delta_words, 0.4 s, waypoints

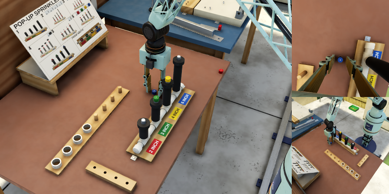R 45 1082 1185, 0 100 0, 89 0 -46, 49. Camera 1109, 0 69 72, 100 0 0

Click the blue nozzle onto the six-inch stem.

R right 0 close 35
